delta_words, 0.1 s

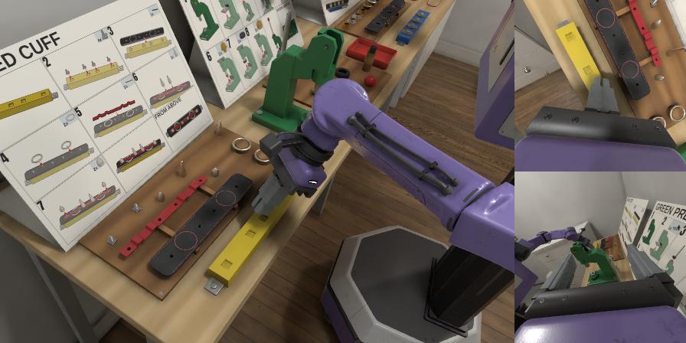R 154 299 964, -43 7 -90, -87 22 44, 94. L 61 515 429, -44 88 -16, -36 -1 93, 3. Camera 574, 7 71 70, 100 -10 0

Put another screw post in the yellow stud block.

R right 0 L right 1 down 7 near 2 ccw 1 close 3
